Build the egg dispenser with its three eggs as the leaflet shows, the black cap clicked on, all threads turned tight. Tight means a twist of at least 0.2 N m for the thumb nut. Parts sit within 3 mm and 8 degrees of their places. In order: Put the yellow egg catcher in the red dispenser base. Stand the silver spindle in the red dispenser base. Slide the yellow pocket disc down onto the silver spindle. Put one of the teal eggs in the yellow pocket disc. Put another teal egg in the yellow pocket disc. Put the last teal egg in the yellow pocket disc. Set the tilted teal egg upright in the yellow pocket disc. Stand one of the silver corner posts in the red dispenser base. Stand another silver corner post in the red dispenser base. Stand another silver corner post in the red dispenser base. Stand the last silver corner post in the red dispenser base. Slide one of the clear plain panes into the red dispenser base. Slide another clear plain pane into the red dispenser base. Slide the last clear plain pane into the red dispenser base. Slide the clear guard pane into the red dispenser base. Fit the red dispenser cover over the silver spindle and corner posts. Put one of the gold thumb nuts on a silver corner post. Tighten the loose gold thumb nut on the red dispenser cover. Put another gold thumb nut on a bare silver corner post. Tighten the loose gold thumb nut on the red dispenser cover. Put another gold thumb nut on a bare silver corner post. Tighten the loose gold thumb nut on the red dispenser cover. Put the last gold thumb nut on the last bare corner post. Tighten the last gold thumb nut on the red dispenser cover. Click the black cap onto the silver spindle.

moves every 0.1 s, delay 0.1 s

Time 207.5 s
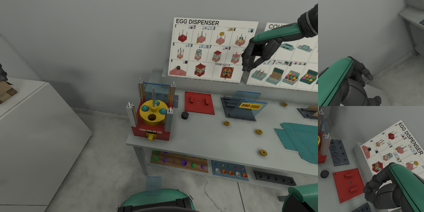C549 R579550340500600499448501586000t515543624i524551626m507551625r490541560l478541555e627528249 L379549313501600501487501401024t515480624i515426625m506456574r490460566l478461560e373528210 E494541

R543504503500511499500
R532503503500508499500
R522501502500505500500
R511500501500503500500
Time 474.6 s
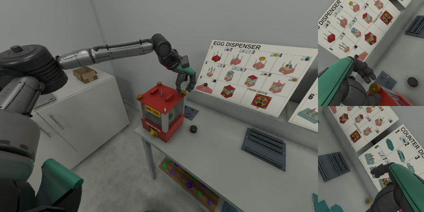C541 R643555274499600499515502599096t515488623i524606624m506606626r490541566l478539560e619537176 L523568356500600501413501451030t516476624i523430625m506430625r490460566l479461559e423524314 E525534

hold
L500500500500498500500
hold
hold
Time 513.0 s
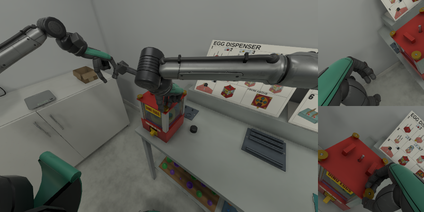C541 R500571330495600504557499582020t516529624i523563625m506565625r490542557l478541551e569517270 L441554363501600500438501421031t515476625i524430625m506430625r490459566l478461559e383534278 E525534

R501500500501471498500t500500499i500503500m500503500
R501500498502450498500e544499486
R501500497502444498500i500501500m500500501
R500499498501443498500m500499500
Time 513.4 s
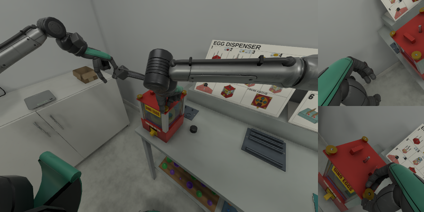C541 R500571329497600504521497598025t516527624i523566625m506568625r490541558l478541551e573517269 L441554363501600500438501421031t515476625i524430625m506430625r490459566l478461559e383534278 E525534

R499500498501444499500t499502500e537515484
R499500498502448499500e527512487
R500499499502451500500t500501500e518512491
R500498499502453500500t500499500
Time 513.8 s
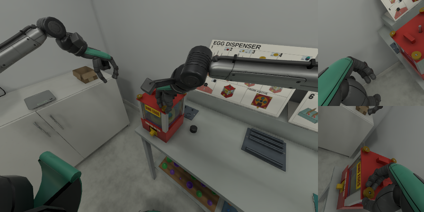C541 R500571328498600503447496585023t516529624i523566625m506567625r490541558l478541551e588521263 L441554362501600500438501421031t515476625i524430625m506430625r490459566l478461559e383534278 E525534

R500497499502453500500
R501499499502453500500t499502501i500499501m500501501r500499508l500498508
R501499500502451500500t499504501i500497501
R501499500502448499500t499504500
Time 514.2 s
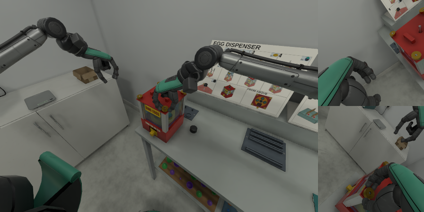C541 R501571328497600504405495532023t515529625i523565625m506568626r491540562l479540555e589531264 L441554363501600500438501421031t515476625i524430625m506430625r490459566l478461559e383534278 E525534

R501499500502446498500i500499499m500498499e459507520
R500499500502456499500t500507497i500497498m500495498r500501499l501500499e461495517
R499499500501494500500t501512496i499495498m500493497r500500497l501500497
R499499500499533501500t501514496i499495499m500494498e530493487
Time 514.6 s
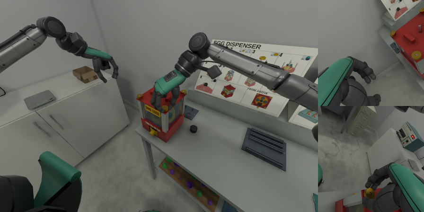C541 R501571328495600504405497469019t516530624i524563624m506566625r490540565l479539559e574535271 L441554362501600500438501421031t515476625i524430625m506430625r490459566l478461559e383534277 E525534

R499500500498551502500t500515496r500500497l501500497
R499499500498549502500t499514496r500500497
R498499500499531502500t499512496l500500498
Rm500493498r499500497l500500498
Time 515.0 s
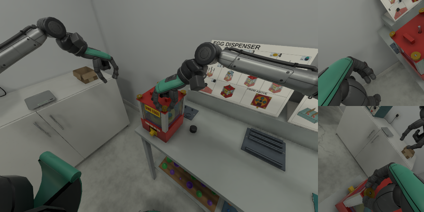C541 R501571328496600504404495527018t516532624i523563625m506567625r491540561l479539555e586531265 L441553363501600500438501421031t515476625i524430625m506430625r490459566l478461559e383534278 E525534

hold
Rt500513496m500494498r500501497l500501498
R500499501500503500500e501495499
R500500501499518500500e505484495
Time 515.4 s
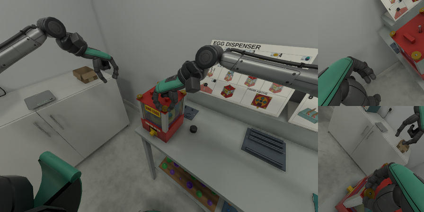C541 R501571328495600504407494537018t516531624i523562625m507566625r490540558l479540553e589530264 L441554363501600500438501421031t515476625i524430625m506430625r490459566l478461559e383534278 E525534

R500500502499534501500r499501499l500501499
R500500502499542502500
R500500502498544502500e495481499
R500501502498545502500r500502499l500501499e490498506
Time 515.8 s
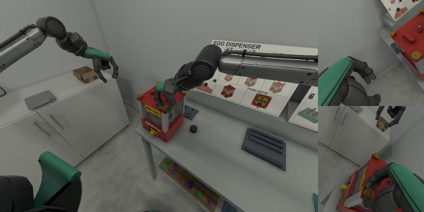C541 R500570328496600504435494576018t516532624i523562625m507566625r490541557l478541552e590520262 L441553363501600500438501421031t515476625i524430625m506430625r490459566l478461559e383534278 E525534

R501500503498549502500
R501500503498553502500
R502500503498555501500
R502500503498555501500t499510497m499496499
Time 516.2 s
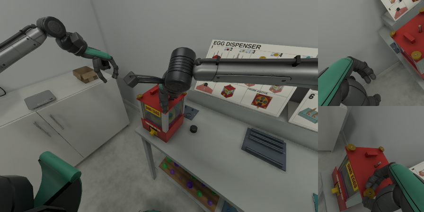C541 R500570329495600504501496600018t516532624i523563625m507566625r490543556l478542551e583517265 L441553362501600500438501421031t515476625i524430625m506430625r490459566l478461559e383534278 E525534

R503500503498555501500t499503499i500499500m500499500e454508518
R503500502498548501500t500500499i500501500m500501500
R503500500499511500500t500500499i500502500m501502500
R501500499500471498500t501501500i500503500m500503500
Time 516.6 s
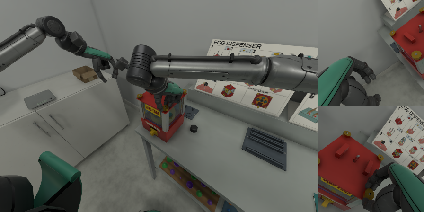C541 R500570329496600505565499576022t516528624i523563625m507566625r490543556l478542551e565519272 L441553362501600500438501421031t515476625i524430625m506430625r490459566l478461559e383534278 E525534

R502500498501450498500t500501500i500503500e543503487
R501500497502445498500m500501500
R500500498502444498500m500499500e543509482
R499501498501444498500
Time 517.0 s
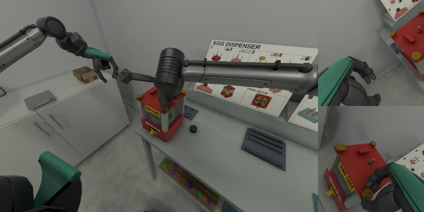C541 R500570329496600504501496600025t517527624i523566625m507568625r490543556l478542551e579521268 L441553363501600500438501421031t515476625i524430625m506430625r490459566l478461559e383534278 E525534

R500500498501447499500
R500500498502450499500
R501498499502451500500t500499500r500499501l500499501
R500498499502451500500
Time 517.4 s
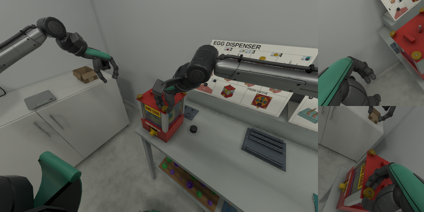C541 R501571328497600504433495574024t516528624i523566625m507568625r490543556l478542551e590527263 L441554363501600500438501421031t515476625i524430625m506430625r490459566l478461559e383534278 E525534

R500499500502450500500t499504500i500497500m500501500r500497510l501497509
R500500499502447499500e477517514
R501499500502446499500i500497500
R501498500502445498500t499501499i500501500m500499500
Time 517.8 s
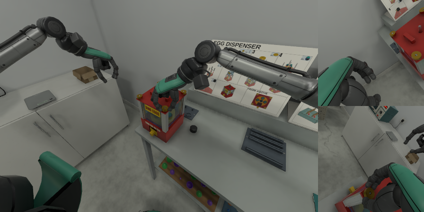C541 R501571328497600504400496508021t516530624i524564625m507569625r490540565l479539559e585536266 L441553362501600500438501421031t515476625i524430625m506430625r490459566l478461559e383534278 E525534

R500499500501465499500t500506498i500498499m499496499r500501499l500500499e469496512
R499500500499507501500t500511497i499495499m499494499r500500497l501500497
R499500500498541501500t500514496i499495499m500494498e536493484
R499500499498553502500r500500497l501501497
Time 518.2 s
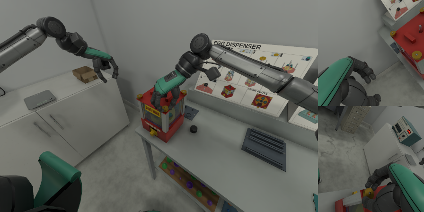C541 R502571328496600504401497487018t516531624i523563625m506566625r490540564l479539558e576536270 L441554362501600500438501421031t515476625i524430625m506430625r490459566l478461559e383534277 E525534

R499500500498553503500t500513496i499495498m500495498r500500497
R498500501498550503500m500493498r500500497l500500498
R498500501498547502500t502512497r500500497l500500498e509468491
R499500501498546502500l500500498e502478496
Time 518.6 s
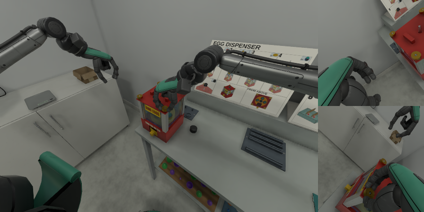C541 R501571328496600504418495558018t515532624i523563624m506566625r490540561l479540555e590530263 L441554363501600500438501421031t515476625i524430625m506430625r490459566l478461559e383534278 E525534

R500500502499546502500m499494498r500501497l500501498e494494503
R500500502499549502500
R500500503498552502500
R501500503498555502500t500512496r500501499l500501498
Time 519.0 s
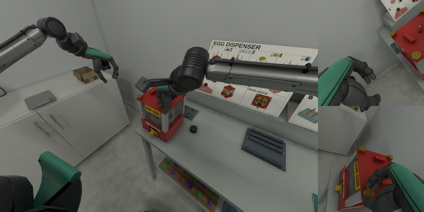C541 R500571329496600504465495593017t517532624i523563624m506566625r490541558l479540553e587523264 L441554363501600500438501421031t515476625i524430625m506430625r490459566l478461559e383534278 E525534

R502500503498555502500i499495499m500495498e458489517
R502500503498555502500t500506498i500498499m500498499l500500499
R503500503498555502500t500501500i500501500m500501500r500499501l500499501
R502500501499528500500t500501500i500502500m500502501
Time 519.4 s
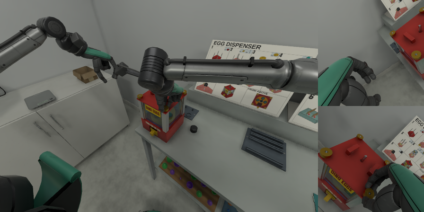C541 R500570329495600504551499586019t517530624i524562624m506565624r490541557l478541551e572519270 L441554362501600500438501421031t515476625i524430625m506430625r490459566l478461559e383534278 E525534

R501500500500485499500t500501500i500503501m500503501e512496496
R502500499501455498500t500500499i500502500
R502500498502446498500i500501500m500500499
R501500498502444498500t499502499i500499500m500499500e544509483
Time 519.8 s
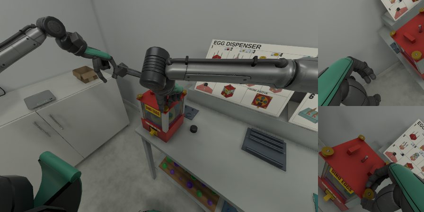C541 R501570329496600504528497596024t518527625i523565625m506568625r490540558l478540552e572519270 L441553362501600500438501421031t515476625i524430625m506430625r490459566l478461559e383534278 E525534

R499500498502444498500i500499500
R499499498502446499500t499503500
R499499498502449499500e521517490
R500499499502450499500t500501500
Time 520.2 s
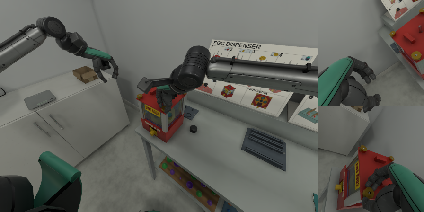C541 R501571329497600504453495588022t517529624i524565625m506567625r490540558l478540552e588524264 L441553362501600500438501421031t515476625i524430625m506430625r490459566l478461559e383534278 E525534

R501499499502451500500
R500498499501455500500
R500498499501471501500m500499499
R499499500t500499500i500498499
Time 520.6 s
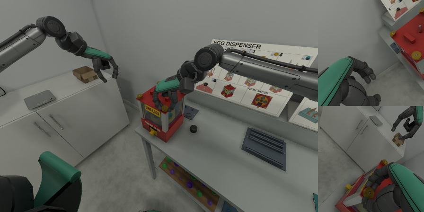C541 R501570328497600504409495541022t517529624i524565625m506567625r490540558l478540552e589532264 L441553362501600500438501421031t515476625i524430625m506430625r490459566l478461559e383534278 E525534

R500499500500498501500i500499500
Rm500499500
hold
Rm500498500
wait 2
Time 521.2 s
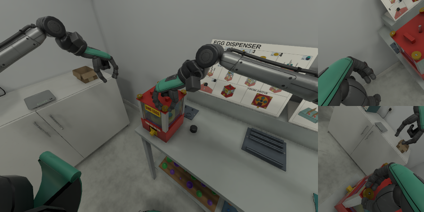C541 R501570328496600504407494537022t517528624i524564625m506566625r490540558l478540552e588534264 L441553362501600500438501421031t515476625i524430625m506430625r490459566l478461559e383534278 E525534

R501501499
hold
R501500500
Ri500501500
Rm500499499
R501500499501489499500t498504500i500502500m501501500r500500508l501499507
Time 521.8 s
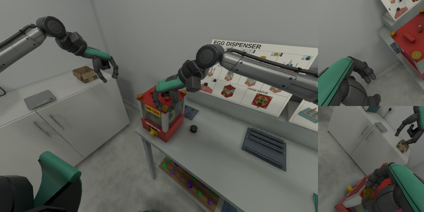C541 R501570328495600504407494537022t517528624i524564625m506566625r490540558l478540552e588534264 L441553362501600500438501421031t515476625i524430625m506430625r490459566l478461559e383534278 E525534

R501500499501468498500t498503499i500499500m501499500e482506510
R501500500501453498500t499507498i499497499m500496499r499501504l501500504
R501499501502447498500t500508497i499495499m500494498r500500497l500500498
R500499500502465499500t500509498m500494498r500500497l501500497e469496513
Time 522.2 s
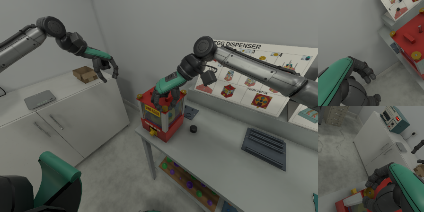C541 R502571328496600504401497489019t516532623i523565625m506567625r490541564l479539558e581537268 L441553362501600500438501421031t515476625i524430625m506430625r490459566l478461559e383534278 E525534

R499499499500507500500t500509497i500495499m500493498r500500497l501500498e508493497
R499499499499541501500t499511497r500500497l501501498
R500499499498553502500t499507498i500499500m500497499l500500498e541489480
R499500500498553503500t499508498i499498500m500496499r500500497l500500498
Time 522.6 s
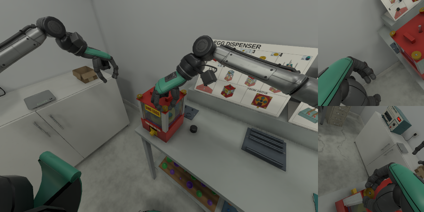C541 R501571328497600504400497507018t516532623i524563624m506566625r490540560l479540555e581535268 L441553362501600500438501421031t515476625i524430625m506430625r490459566l478461559e383534278 E525534

R499500501498550503500t501509498m500494498r500501497l500500498
R499500501499547503500t501510497i499496499m499493497l500501498
R499500501499546502500
R500500502498546502500t501512497i499495499m499492498r499501499l500501499e494489502
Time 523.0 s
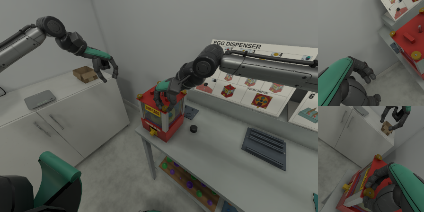C541 R501570328496600504429494570018t516532624i523563625m506566625r491541557l479540552e591526262 L441553362501600500438501421031t515476625i524430625m506430625r490459566l478461559e383534278 E525534

R500500503498549502500l500501499
R501500503498552502500
R502500503498554502500t499512497r500501499
R502500503498555502500m500494498
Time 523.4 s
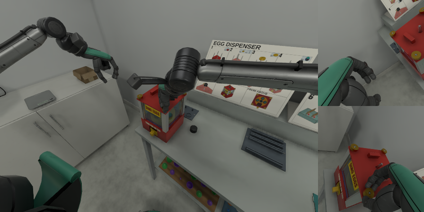C541 R500571329495600503493496600018t517532624i523563625m506565625r490542557l478541551e585521265 L441554363501600500438501421031t515476625i524430625m506430625r490459566l478461559e383534278 E525534

R502500503498556501500t499506498i500498499m500498499
R503500502498555501500t500501499i500501500m500501500r500499500e450498515
R503500501499527500500t500500499i500502500m500502500
R502500500500484499500t500501499i500503500m500503500
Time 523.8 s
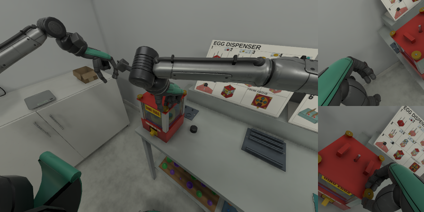C541 R501570330496600504564499577021t517528624i523563625m506565625r490542556l478541551e567519272 L441554363501600500438501421031t515476625i524430625m506430625r490459566l478461559e383534278 E525534

R501501499501456498500t501501499i500503500m500503500e540500488
R501501498502446498500t500501500m500501500
R500500498502444498500t499502500e544508483
R499499498501444499500
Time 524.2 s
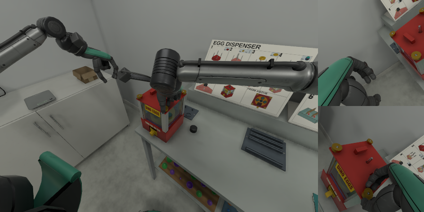C541 R501571329497600504509496600025t518527624i523566625m506568625r490541556l478541551e577519268 L441553362501600500438501421031t515476625i524430625m506430625r490459566l478461559e383534278 E525534

R499499498501445499500
R500499498502448499500e521517490
R500499499502450500500t499499500r500500502l500499501
R500499499502451500500
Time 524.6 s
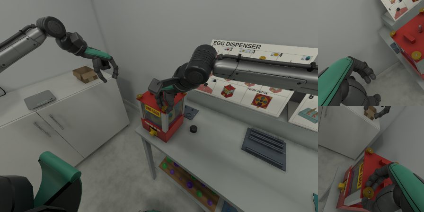C541 R501571328498600503438496578023t517529624i523567625m506567625r490541556l478541551e589525263 L441553362501600500438501421031t515476625i524430625m506430625r490459566l478461559e383534278 E525534

R500499499502451500500t498502500i500499500m501501500r500499510l501498508
R500498499502449500500t498504500i500501500
R501498500502446499500
R501499500502445499500t500501500i500499500m500499500r500500501l500500502e460506519
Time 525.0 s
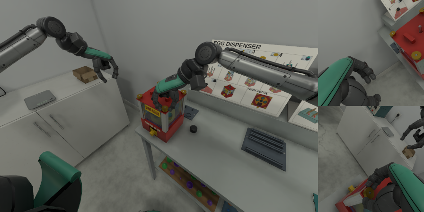C541 R501571328497600504404496526023t515530624i523567625m506569625r490540565l479539558e586535265 L441553362501600500438501421031t515476625i524430625m506430625r490459566l478461559e383534278 E525534

R500499500502452499500t501506498i500496499m500495499r500500498l500500499e459494517
R499499500501490500500t501511497i499493499m499493498r500500497l500500497
R499500500499530501500t501512496m499493498r500500497l501500497e528495488
R500500499498551502500t500513496r500500497l501501497
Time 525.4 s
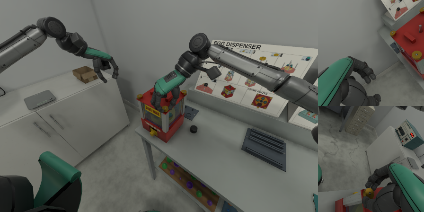C541 R502571328496600504402497480019t516531624i523564625m506566625r490540564l479539557e575536270 L441554362501600500438501421031t515476625i524430625m506430625r490459566l478461559e383534277 E525534

R499500500498554503500t499513496i500496499r500500497
R498500501498551503500t499511497i500495499m500493498r500500497l500500498
R499500502499548502500r500500497l500500498e513468489
R499500502499547502500l500500498
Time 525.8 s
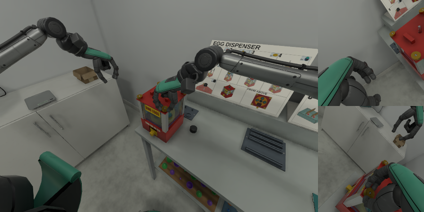C541 R501571328496600504415495552018t516533624i524563625m506567625r490540560l479540554e589530264 L441554363501600500438501421031t515476625i524430625m506430625r490459566l478461559e383534278 E525534

R500500502498546502500r500501497l500501498e496484500
R501500502498547502500e489499507
R501500503498551502500
R501500503498554502500r499501499l500501499
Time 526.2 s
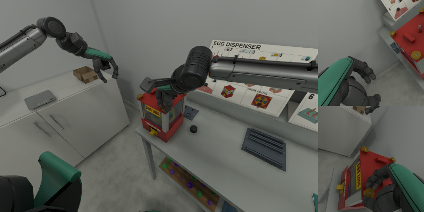C541 R500570328496600503466495594018t517532624i524563625m506567625r490541557l479541552e588522263 L441553363501600500438501421031t515476625i524430625m506430625r490459566l478461559e383534278 E525534

R502500503499555502500e461487516
R503500503498555502500t498508498i499497499m500496499r500501499
R503500503498555501500t499502500i500499500m500499500r501500500l500499500
R503500502498542501500t500500499i500501500m500502500r501499501l500499501e461499511
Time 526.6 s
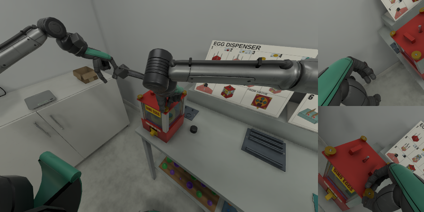C541 R501571330495600504544499590019t517530624i524563625m506565625r490542557l478541551e574519270 L441554363501600500438501421031t515476625i524430625m506430625r490459566l478461559e383534278 E525534

R502500500500502499500t500501499i500503500m500503500
R502501500501472498500t501501499i500503500m500504500
R502500499500475499500i500503500m500501500
Rm500499500
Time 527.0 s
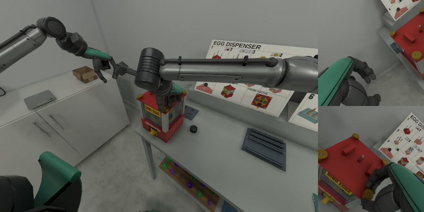C541 R501570330496600505544497590026t518526625i524565625m506568625r491541558l478540552e570518271 L441554363501600500438501421031t515476625i524430625m506430625r490459566l478461559e383534278 E525534

Rt499503499
R499501500500499500500t499504499
hold
hold
